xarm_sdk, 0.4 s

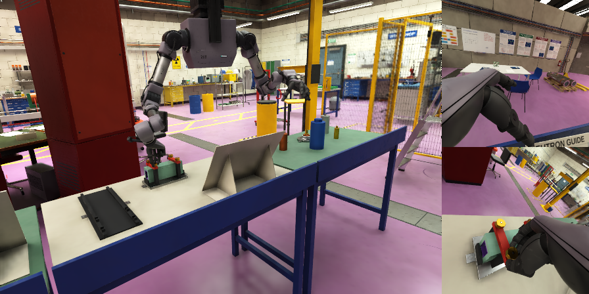R 237 -416 129, 0 0 -100, -84 54 0, 22, tips 14 24 124, 22 62 126, 5 60 125, -11 40 66, -27 38 60. L 459 262 427, 40 -63 -66, -92 -32 -24, 96, tips 15 12 123, 26 -105 124, 5 -106 125, -16 -106 122, -40 -102 103. Base. Camera 1544 -568 569, -89 35 -28, 38 92 -4
right.set_servo_cartesian([237.2, -415.9, 129.1, -179.9, -0.2, -122.8])
right.set_gripper_position(198)
right.move_thumb(14.4, 23.8, 124.1)
right.move_index(21.8, 62.2, 125.5)
right.move_middle(5.0, 60.1, 125.3)
right.move_ring(-11.3, 39.9, 65.6)
right.move_little(-27.1, 37.7, 59.5)
left.set_servo_cartesian([458.9, 261.8, 427.0, -160.0, -45.0, -85.0])
left.set_gripper_position(850)
left.move_thumb(15.1, 12.0, 123.1)
left.move_index(25.9, -105.5, 124.4)
left.move_middle(5.0, -106.3, 125.3)
left.move_ring(-16.1, -106.4, 121.7)
left.move_little(-39.7, -102.1, 103.1)
base.move(0.0, 0.0, 0.0)

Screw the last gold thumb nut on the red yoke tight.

right.set_servo_cartesian([237.0, -416.1, 128.7, -179.5, 0.0, -155.8])
right.set_gripper_position(30)
right.move_thumb(18.1, 58.1, 112.1)
right.move_index(20.8, 45.2, 119.4)
right.move_middle(5.0, 45.2, 117.8)
right.move_ring(-11.3, 39.9, 62.6)
right.move_little(-27.1, 37.7, 57.5)
left.set_servo_cartesian([459.3, 261.9, 427.0, -160.0, -45.1, -85.0])
left.move_thumb(15.0, 11.9, 123.1)
left.move_index(25.9, -105.4, 124.4)
left.move_middle(5.0, -106.2, 125.3)
left.move_little(-39.7, -102.0, 103.2)
base.move(0.0, -0.1, 0.0)
